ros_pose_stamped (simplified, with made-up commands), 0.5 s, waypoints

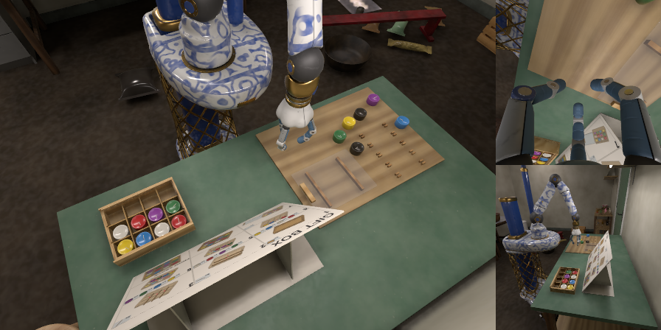R 385 90 870, 1 -1 -100, 100 -4 1, 44, tips 0 -31 146, 26 15 146, -26 15 146. Base. Camera 754 -242 1511, -46 25 -85, 47 88 0
pose: {position: {x: 0.3847, y: 0.0897, z: 0.8698}, orientation: {x: 0.722, y: 0.692, z: -0.001, w: 0.007}}
gripper: {position: 0.0443}
thumb: {thumb_x: 0.0000, thumb_y: -0.0306, thumb_z: 0.1460}
index: {index_x: 0.0259, index_y: 0.0149, index_z: 0.1459}
middle: {middle_x: -0.0261, middle_y: 0.0148, middle_z: 0.1464}
base: {forward: 0.0000, left: 0.0000, turn_left: 0.000}

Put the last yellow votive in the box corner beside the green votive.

pose: {position: {x: 0.3832, y: 0.2803, z: 0.8668}, orientation: {x: 0.789, y: 0.614, z: 0.002, w: 0.004}}
gripper: {position: 0.0445}
thumb: {thumb_x: 0.0000, thumb_y: -0.0307, thumb_z: 0.1460}
index: {index_x: 0.0260, index_y: 0.0149, index_z: 0.1459}
middle: {middle_x: -0.0262, middle_y: 0.0148, middle_z: 0.1463}
base: {forward: 0.0000, left: -0.0001, turn_left: 0.000}
